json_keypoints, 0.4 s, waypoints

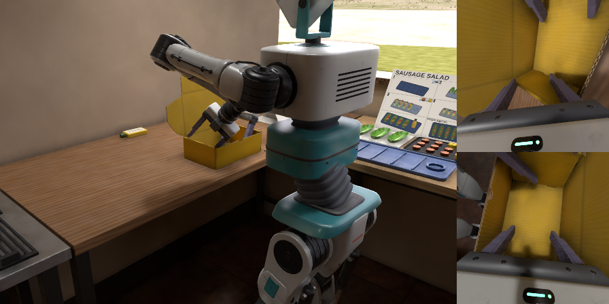R 474 -97 19, -2 45 -89, 100 6 0, 96. L 481 63 69, 67 13 -73, -68 -29 -68, 89. Base. Camera -564 927 550, 67 -65 -36, -69 -72 0
{"right": {"points": [477.1, -150.7, 126.0, 416.5, -100.0, 18.8, 532.0, -93.6, 18.9]}, "left": {"points": [400.0, 47.3, 156.1, 443.7, 46.8, 31.7, 517.7, 78.7, 105.5]}, "base": [0.0, 0.0, 0.000]}

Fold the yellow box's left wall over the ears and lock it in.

{"right": {"points": [477.6, -155.0, 114.6, 416.4, -105.4, 7.0, 532.4, -99.0, 6.7]}, "left": {"points": [405.2, 56.5, 161.0, 446.6, 60.6, 36.1, 522.9, 84.7, 109.2]}, "base": [-0.1, 0.1, 0.000]}
